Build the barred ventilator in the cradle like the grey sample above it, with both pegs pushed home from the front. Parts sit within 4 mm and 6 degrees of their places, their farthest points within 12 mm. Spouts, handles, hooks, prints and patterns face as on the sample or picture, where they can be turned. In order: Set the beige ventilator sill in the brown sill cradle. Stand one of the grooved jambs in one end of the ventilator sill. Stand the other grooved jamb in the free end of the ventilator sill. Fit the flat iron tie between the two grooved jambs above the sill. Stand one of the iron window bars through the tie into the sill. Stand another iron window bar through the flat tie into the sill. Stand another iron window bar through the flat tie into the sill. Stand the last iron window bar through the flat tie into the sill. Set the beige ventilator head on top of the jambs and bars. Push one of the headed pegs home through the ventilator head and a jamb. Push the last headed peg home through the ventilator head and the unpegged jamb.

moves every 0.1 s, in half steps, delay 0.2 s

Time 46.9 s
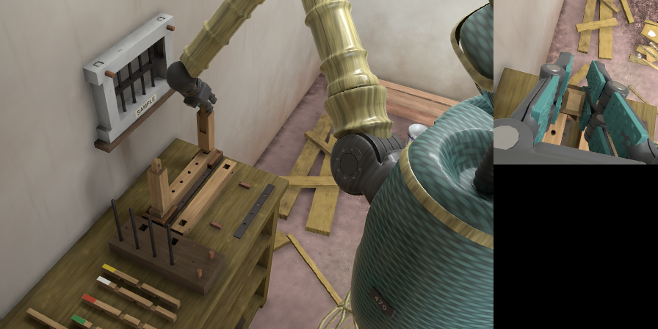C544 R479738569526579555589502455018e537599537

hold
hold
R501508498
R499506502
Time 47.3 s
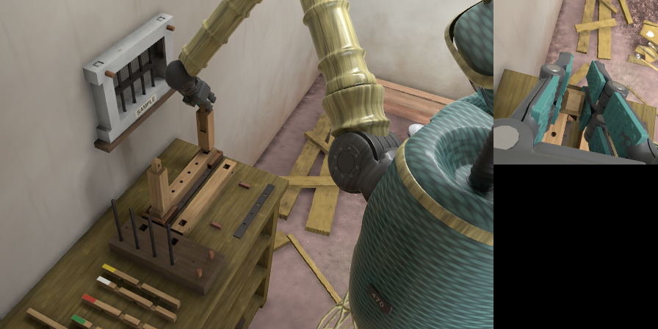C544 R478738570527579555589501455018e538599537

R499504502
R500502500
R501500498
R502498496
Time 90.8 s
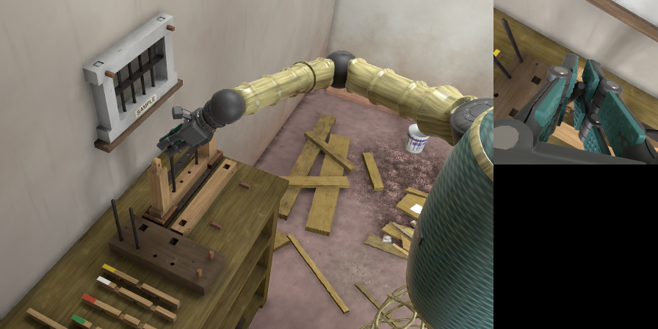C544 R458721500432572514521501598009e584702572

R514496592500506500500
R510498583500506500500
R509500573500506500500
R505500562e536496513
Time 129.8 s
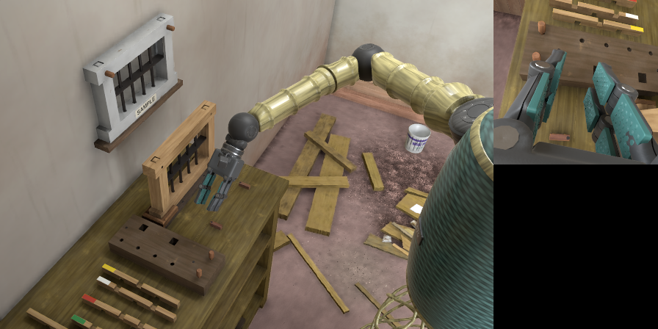C544 R486759477460571442418500557032e605703581

R521544448500504500500
R515528463
R508514481
hold
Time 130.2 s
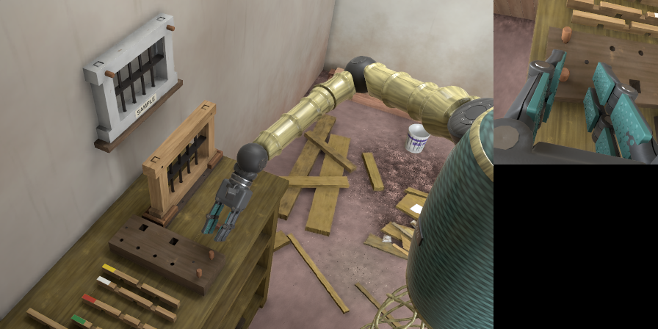C544 R492772463458571443419500559032e601711577

hold
R500500500
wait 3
R500500500
hold
hold
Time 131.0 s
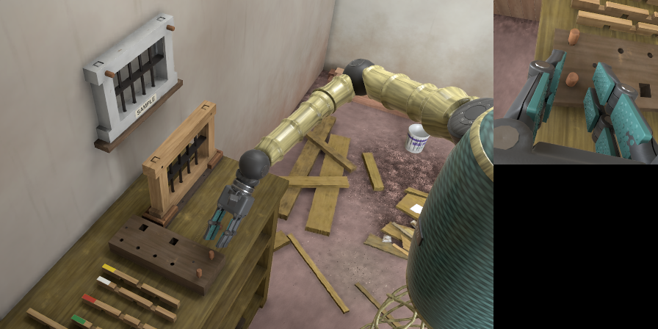C544 R493774460458571443419500559032e600713577

R493510492
R486520484
R485526478
R485528476
R486524479e484526483
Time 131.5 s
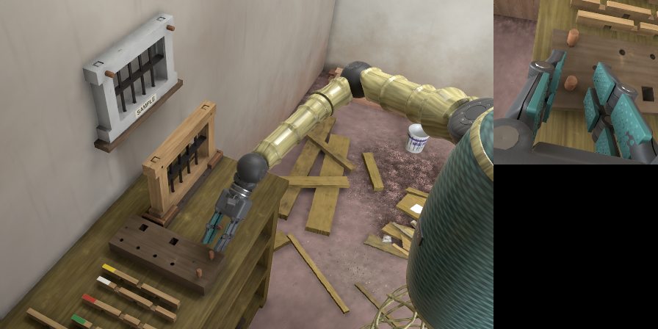C544 R491776458458571443419500559032e598714575

R489518483
R492510489
hold
R500502500
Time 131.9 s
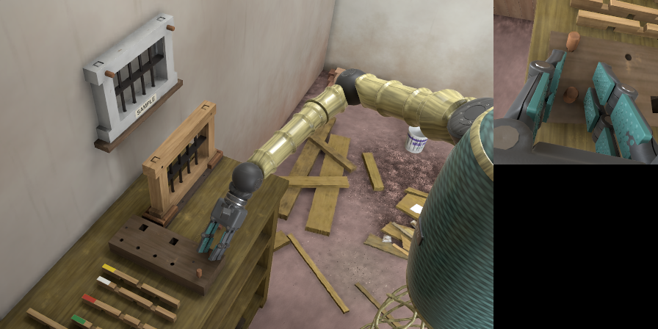C544 R488781454459571443419501559032e595719572

R500500500500500500468
R500500500
hold
hold
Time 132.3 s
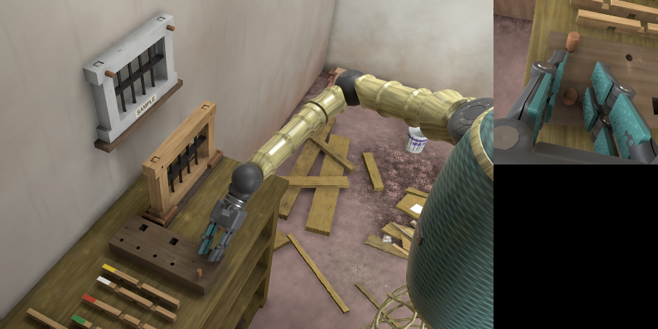C544 R488782454458571443419501559021e594719571

hold
R501500498
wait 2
R500478500
R500456500
R500438500502498501500
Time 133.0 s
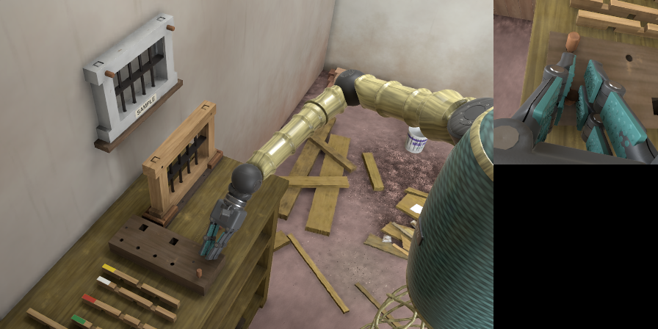C544 R488782454458571443419500559014e594719571

R500432500505496503500e495472509
R496444503515490506500e488476505
R494460506524484511500e481474501
R494468508529480513500e479474500
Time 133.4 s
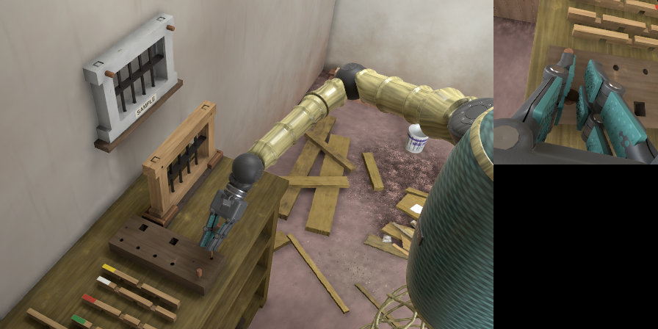C544 R488770454458571444419499558014e594714573

R494470511529478513500
R493474512530480512500
R492476514530480512500
R491478518529480513500
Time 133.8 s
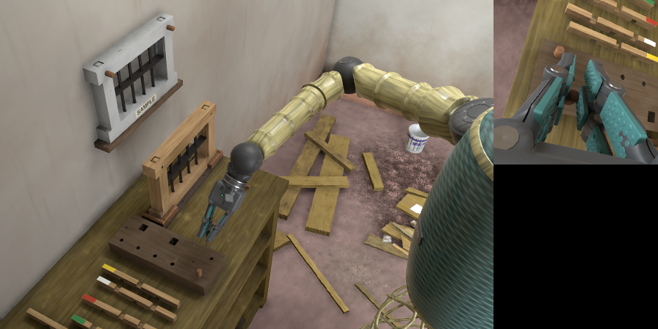C544 R487762457459578452412481544014e590708574

R490480519529480513500
R491480520530480512500e488482501
R490480519530480512500
R489484521529480513500
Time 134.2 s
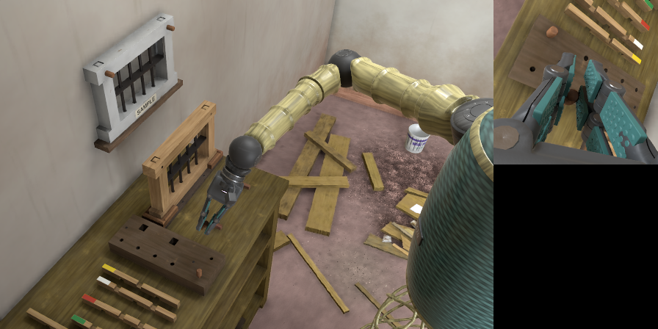C544 R485758460457583464410464525014e586703573

R488486523529480513500
R489486526530480512500
R488486523530480512500
R489488524527480512500
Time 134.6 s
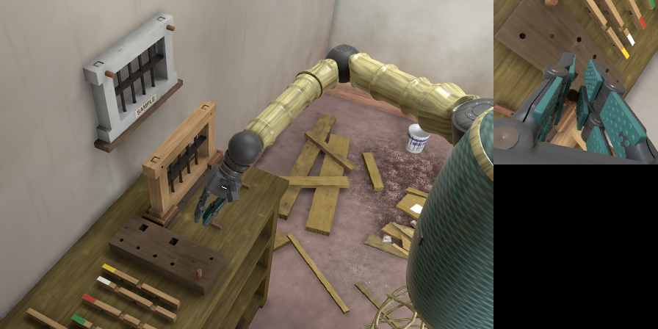C544 R483754465454585475412453502014e583698573

R487488525529480513500e497488501
R488490527530480512500e499492502
R487492525529480513500
R487492525529480513500
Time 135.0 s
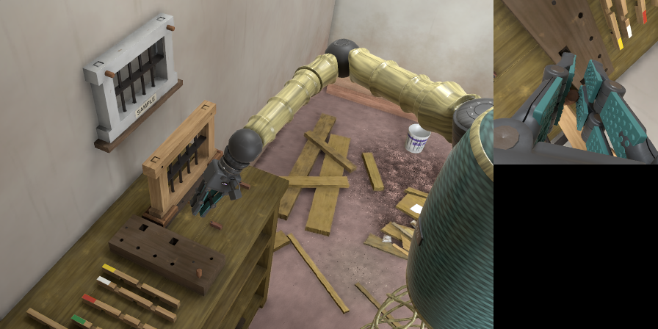C544 R480751471449585486418447477014e582694574

R487492525529480513500
R488494527529480513500
R488494527529480513500
R486494526527482512500
